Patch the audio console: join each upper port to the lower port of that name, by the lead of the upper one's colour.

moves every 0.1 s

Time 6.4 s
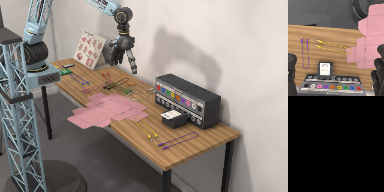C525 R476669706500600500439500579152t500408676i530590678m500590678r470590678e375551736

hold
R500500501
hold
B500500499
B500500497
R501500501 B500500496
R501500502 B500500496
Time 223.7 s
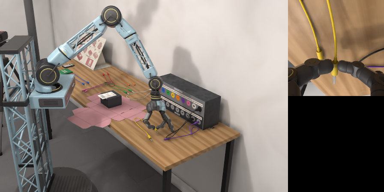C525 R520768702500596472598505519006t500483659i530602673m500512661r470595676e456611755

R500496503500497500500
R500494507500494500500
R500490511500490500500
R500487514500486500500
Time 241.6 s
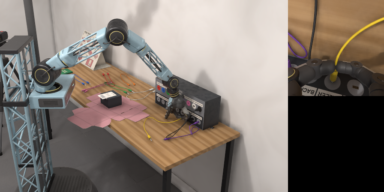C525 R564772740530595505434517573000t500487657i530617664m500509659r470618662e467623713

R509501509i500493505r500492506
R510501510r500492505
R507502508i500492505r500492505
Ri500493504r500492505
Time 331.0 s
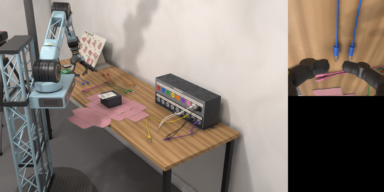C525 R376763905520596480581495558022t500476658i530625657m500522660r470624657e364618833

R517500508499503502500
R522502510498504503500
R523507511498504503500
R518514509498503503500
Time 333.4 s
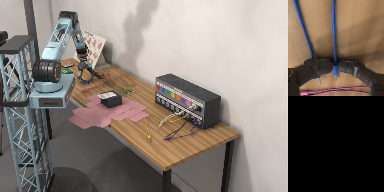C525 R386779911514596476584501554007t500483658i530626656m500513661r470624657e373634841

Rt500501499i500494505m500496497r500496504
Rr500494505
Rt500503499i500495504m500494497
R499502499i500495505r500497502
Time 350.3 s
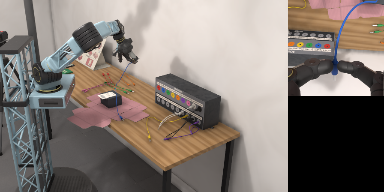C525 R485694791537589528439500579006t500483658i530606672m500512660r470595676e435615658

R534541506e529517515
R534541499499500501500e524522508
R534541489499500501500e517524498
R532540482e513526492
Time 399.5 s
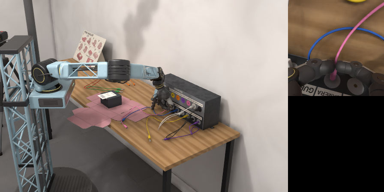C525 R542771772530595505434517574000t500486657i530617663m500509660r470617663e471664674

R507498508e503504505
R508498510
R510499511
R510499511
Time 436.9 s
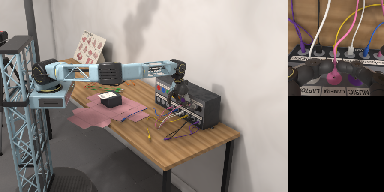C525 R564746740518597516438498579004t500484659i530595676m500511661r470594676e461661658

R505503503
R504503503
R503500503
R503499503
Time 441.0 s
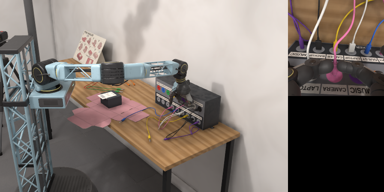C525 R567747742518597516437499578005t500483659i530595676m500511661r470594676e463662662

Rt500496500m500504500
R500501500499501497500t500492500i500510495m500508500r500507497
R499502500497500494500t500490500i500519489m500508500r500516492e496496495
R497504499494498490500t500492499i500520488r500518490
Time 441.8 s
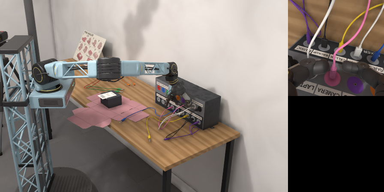C525 R565749741539592508434522572021t500476658i530622659m500521661r470623658e459655658

R499500499499499498500i500502498r500502498
Rt500501500
hold
Rt500502500m500499500
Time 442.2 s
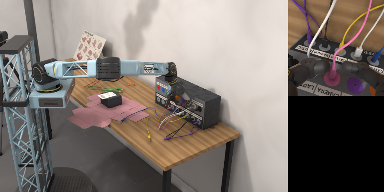C525 R565749741539592507434522572020t500477658i530621660m500520660r470624657e459654658

R501500499t500505500m500495500
hold
Rt500504500m500495500
Rt500504500m500495500
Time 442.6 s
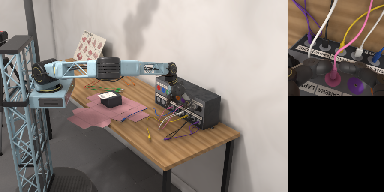C525 R565749741539592507434522572011t500481658i530620661m500515660r470624657e459655658

Rm500495500
Rt500504500m500495500
Rt500504499m500495500
Rt500504499m500495500
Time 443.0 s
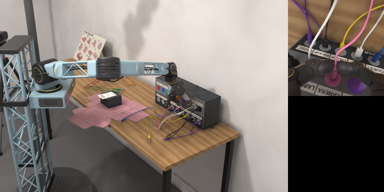C525 R565749741539592507434522572003t500484658i530620661m500511660r470624657e459655658

Rt500503498m500494497r500499501
R500500501t500511493i500501499m500483489r500496504
R501500503t500518488i500497502m500473480r500493506
R502499504t500519487i500494505m500471478r500492506e502503502
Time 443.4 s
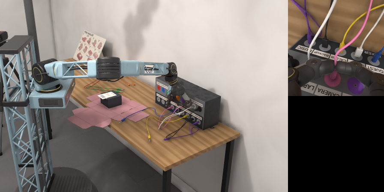C525 R565749741539592507434522572000t500486657i530618663m500508659r470621660e459655658

R503500505i500493505r500492506e502503502
R504500506t500519488i500495503m500472480r500492506e504504504
R505500507i500496503r500492505
R505499508i500494504r500492505
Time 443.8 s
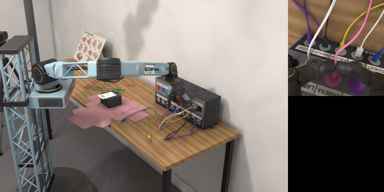C525 R566749741539592507435522573000t500486657i530610669m500508659r470612667e459656658

R505499509i500493504r500492505
R505500508i500497502r500492505
R504500506i500498501r500492505
Ri500497501r500491504
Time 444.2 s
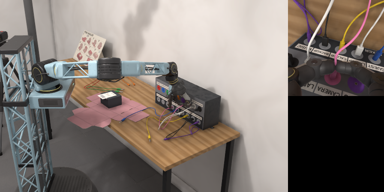C525 R566749742539592507435522573000t500486657i530605672m500508659r470601673e460656659

Ri500498501r500493503
Ri500497501r500495502
Ri500496502
R501500505
R499500504m500472480
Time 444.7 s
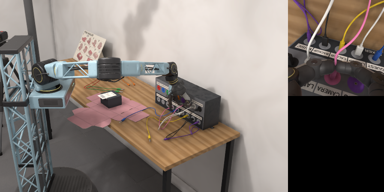C525 R566749742539592507435522573000t500486657i530599674m500508659r470595676e460656659

R499500503t500512492i500505497m500481487r500508497
R498500502t500501497i500516490m500498496r500517491
Rt500492501i500522486m500511501r500522487
Rt500491501i500521485m500513501
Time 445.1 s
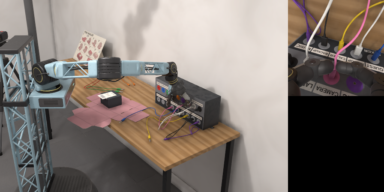C525 R566749743539592507435522572007t500483657i530616664m500512658r470613666e460655659

R499499501t500491501m500514502r500515489
R499499500m500506501r500509492
R498497498t500498500
R497496498m500499500
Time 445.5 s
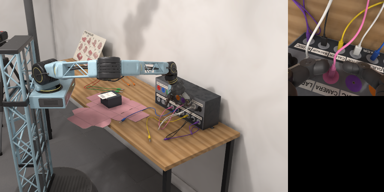C525 R565748742539592507434522572022t500476658i530625657m500522660r470624658e459655659

Rt500501500
hold
Rt500501500
hold
R500499500
R499497499
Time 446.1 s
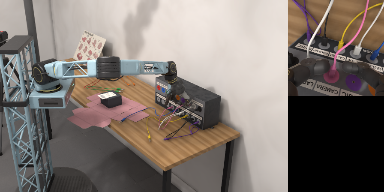C525 R565747742539592507434522572021t500477658i530625657m500521660r470624657e459654658

R498493498
R494489495500502499500e494493495
R490487492500504500500e492492493
R484488488500508500500
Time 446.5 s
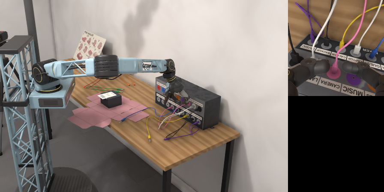C525 R563744740540591506436523574021t500477658i530625657m500521660r470624657e457651656

R481489483500512500500
R477491480500515500500
R476493479500518501500t500499500m500501500e485481492
R477496479500519501500e488486493
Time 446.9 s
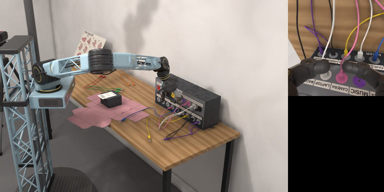C525 R553740731540591497456522587021t500477658i530625657m500521660r470624657e450643653

R481498480501519501500e490489495
R485499482502519502500e493491498
R489500485502519502500e497494500
R492501487503519502500e499496501
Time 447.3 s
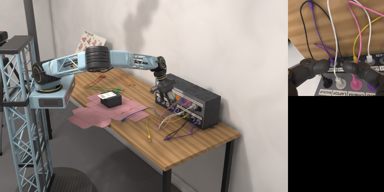C525 R547739724537592489481519596022t500476658i530625657m500522660r470624657e447640651

R493502488503519502500e499498500
R493502488504519502500e499499500
R494501488504519501500e499499499
R494501487504519501500e498499498
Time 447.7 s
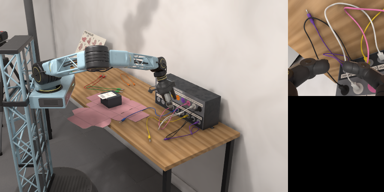C525 R544740720532594486504514599022t500476658i530625657m500522660r470624657e446639650

R494502487504519501500e498500498
R494502488504519501500e497499498
R494501488504519500500e497500497
R493501488504519500500e496499496
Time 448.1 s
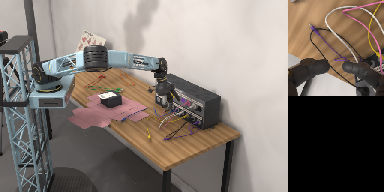C525 R542741714527595483534507594022t500476658i530625657m500522660r470624657e445638649

R493502488504518499500e496499496
R494502488503518499500e495499496
R493502487503518499500e495500495
R494502487504519499500
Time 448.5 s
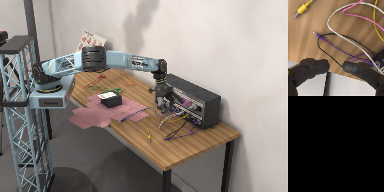C525 R539742708523595482558502582022t500476658i530625657m500522660r470624657e443638647

R494502488504519499500
R494502488503519498500
R494502489503517498500e494499495
R496501493502511499500e496502495
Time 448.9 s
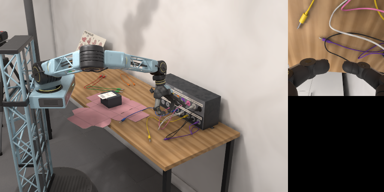C525 R536743704521596481576496564022t500476658i530625657m500522660r470624657e441637646

hold
hold
hold
R499501496500508499500
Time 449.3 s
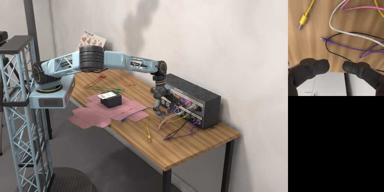C525 R536743703520596481578496563022t500476658i530625657m500522660r470624657e440638645

R498502493501515499500
R498503493501519499500e503500503
R499504494500519500500e506503504
R500505494500519500500
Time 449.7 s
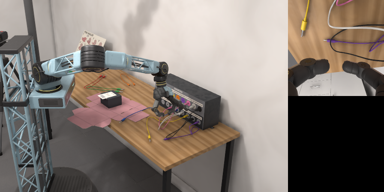C525 R536744700515596477592495540022t500476658i530625657m500522660r470624657e442637646

R501504495500519500500
R500504495500519500500
R500504495500519500500e507503506
R500504494500519500500e507505505
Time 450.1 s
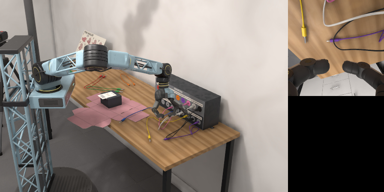C525 R536746698509596474599495513022t500476658i530625657m500522660r470624657e445638649

R500504495500519500500e507504505
R500504495499519500500e508503506
R500504495499519500500e507504505
R500504494500519500500
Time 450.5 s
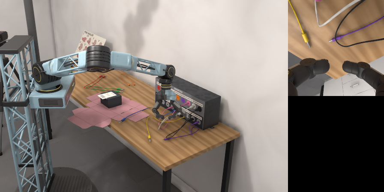C525 R535748696501596472599495485022t500476658i530625657m500522660r470624657e448639651

R501504495500519500500
R501504495500519500500
R500505495500519500500e506506503
R500506495500519500500e505507502
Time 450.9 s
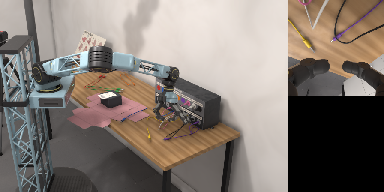C525 R535749694494596473592495462022t500476658i530625657m500522660r470624657e450641653

R501508496500519500500e506508503
R502509498500519500500e507509504
R502510498500519500500e507510503
R502512498500519500500e508511503
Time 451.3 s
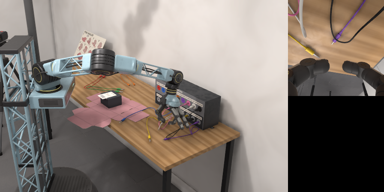C525 R536754692486596476576495435022t500476658i530625657m500522660r470624657e453645655

R503512498499519500500e507511503
R503512499499519500500
R503512499500518500500
R502511498500516499500
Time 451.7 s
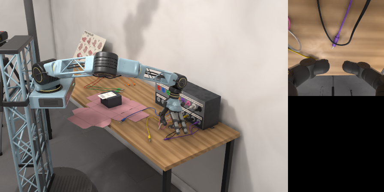C525 R537759692480596480556495418022t500476658i530625657m500522660r470624657e456649656

R501509498500514500500e503510499
R501506499500511500500
R501505500500507500500
R501502500
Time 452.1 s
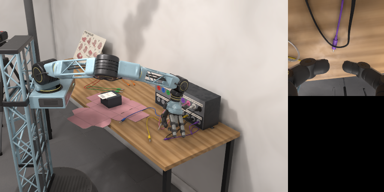C525 R537762692477596483544495410022t500476658i530625657m500522660r470624657e457652656

hold
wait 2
R495500499500503500500
R490501497500505500500
R485505494500507500500
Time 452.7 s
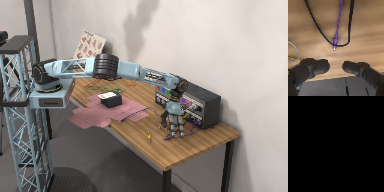C525 R536762691477596484541495409022t500476658i530625657m500522660r470624657e456651655

R484510493500508500500
R488520495500507500500e495509490
R493526498e499515493
R497529499e503517497
